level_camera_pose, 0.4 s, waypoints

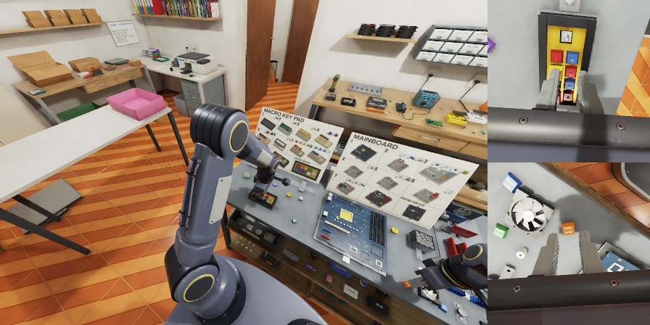R 558 640 88, 0 100 0, -99 0 -10, 24. L 88 645 425, 0 100 1, -51 1 -86, 21. Base. Camera 695, 0 71 70, 100 0 0
R639660272500600500401500490024 L522661356500600501449501414021 B500500500

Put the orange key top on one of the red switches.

R640660272500600500404500529024 L512649363500600500458500409024
